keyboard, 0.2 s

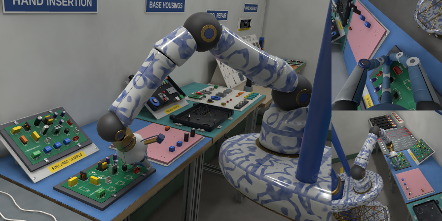R -44 478 946, 30 68 67, -28 73 -62, 12, tips 0 -6 146, 15 8 147, -16 8 146. Base. Camera 510, 2 31 95, 100 -5 0

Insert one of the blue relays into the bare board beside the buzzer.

> d1 r13 w1 i1 e3 j3 x12
